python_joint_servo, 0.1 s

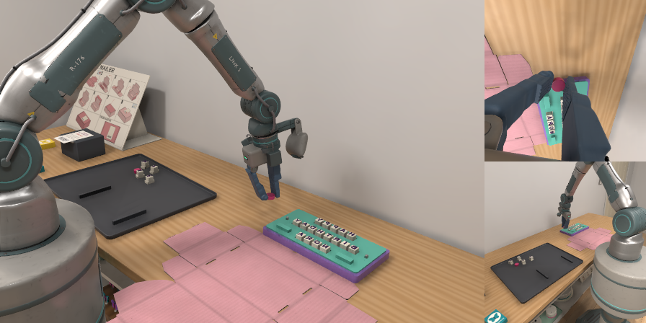R joints 7 39 102 -2 28 95, 629 -77 849, 19 -4 -98, 96 -18 19, 22. Torso joints 145. Base. Camera -66 -869 1371, 55 74 -38, 81 -59 2
arm.servo_j([0.123, 0.682, 1.778, -0.029, 0.483, 1.656])
arm.gripper.move(0.022)
torso.move(0.145)
base.move(0.000, 0.000, 0.000)

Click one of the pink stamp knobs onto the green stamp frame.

arm.servo_j([0.180, 0.745, 1.701, -0.023, 0.490, 1.607])
arm.gripper.move(0.000)
